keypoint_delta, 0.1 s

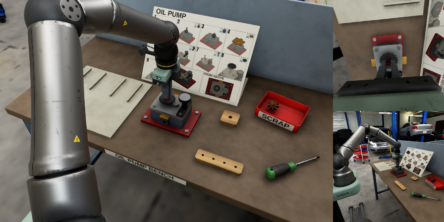R -7 624 719, 0 100 0, 43 0 90, 13. Camera 741, -1 70 71, 100 1 0

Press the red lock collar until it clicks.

R500509500501500500501500500
